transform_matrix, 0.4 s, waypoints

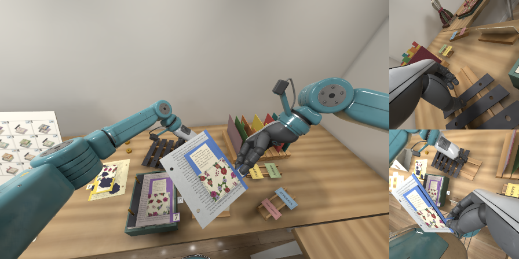R 310 -143 260, -65 69 -32, 54 13 -83, 0, tips 15 41 124, 21 53 125, 4 52 125. L 525 -38 64, -1 -3 -100, 30 95 -3, 34, tips 16 -22 125, 21 -71 125, 4 -71 125. Base. Head -7 44. Camera 156 -10 549, 72 -9 -69, -13 -99 0
right matrix: 0.533 0.541 -0.651 0.310 0.714 0.125 0.689 -0.143 0.454 -0.832 -0.319 0.260; gripper: 0.000; thumb: 0.015 0.041 0.124; index: 0.021 0.053 0.125; middle: 0.004 0.052 0.125
left matrix: -0.953 0.302 -0.008 0.525 0.302 0.953 -0.030 -0.038 -0.001 -0.031 -1.000 0.064; gripper: 0.034; thumb: 0.016 -0.022 0.125; index: 0.021 -0.071 0.125; middle: 0.004 -0.071 0.125
base: 0.000 0.000 0.000
head: -0.126 0.763

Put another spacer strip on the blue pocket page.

right matrix: 0.865 0.227 -0.448 0.306 0.460 0.001 0.888 -0.076 0.203 -0.974 -0.103 0.188; thumb: 0.016 0.052 0.119; index: 0.020 0.045 0.122; middle: 0.004 0.049 0.123
left matrix: -0.953 0.302 -0.008 0.525 0.302 0.953 -0.030 -0.038 -0.001 -0.032 -1.000 0.064
